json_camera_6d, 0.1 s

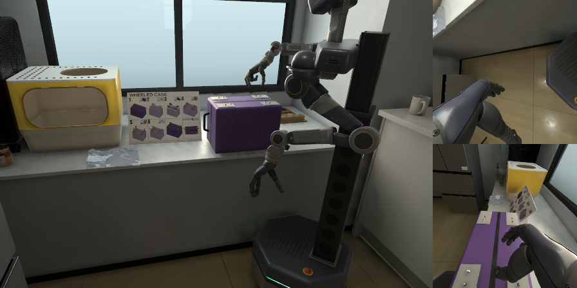R 221 -333 1651, 2 99 -10, -100 2 7, 55, tips 15 12 125, 24 81 125, 6 82 125, -10 40 66, -21 39 59. L 218 201 1243, 22 98 -5, 80 -21 -56, 96, tips 15 12 123, 21 -106 124, 4 -106 125, -13 -107 122, -28 -104 102. Base. Camera 1392, 3 -91 -41
{"right": {"position": [0.221, -0.333, 1.651], "rotation": [-0.073, -0.099, -0.992, -0.997, 0.024, 0.071], "gripper": 0.055, "thumb": [0.015, 0.012, 0.125], "index": [0.024, 0.081, 0.125], "middle": [0.006, 0.082, 0.125], "ring": [-0.010, 0.040, 0.066], "little": [-0.021, 0.039, 0.059]}, "left": {"position": [0.218, 0.201, 1.243], "rotation": [0.558, -0.081, 0.826, 0.801, -0.207, -0.561], "gripper": 0.096, "thumb": [0.015, 0.012, 0.123], "index": [0.021, -0.106, 0.124], "middle": [0.004, -0.106, 0.125], "ring": [-0.013, -0.107, 0.122], "little": [-0.028, -0.104, 0.102]}, "base": [0.000, 0.000, 0.000]}

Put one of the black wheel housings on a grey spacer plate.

{"right": {"position": [0.203, -0.349, 1.676], "rotation": [-0.289, -0.188, -0.939, -0.945, -0.099, 0.311], "gripper": 0.054, "thumb": [0.015, 0.012, 0.125], "index": [0.024, 0.081, 0.125], "middle": [0.006, 0.082, 0.125], "ring": [-0.010, 0.040, 0.066], "little": [-0.022, 0.039, 0.059]}, "left": {"position": [0.218, 0.201, 1.243], "rotation": [0.558, -0.082, 0.826, 0.801, -0.207, -0.562], "gripper": 0.096, "thumb": [0.015, 0.012, 0.123], "index": [0.021, -0.106, 0.124], "middle": [0.004, -0.106, 0.125], "ring": [-0.013, -0.107, 0.122], "little": [-0.028, -0.104, 0.102]}, "base": [0.000, 0.000, 0.000]}
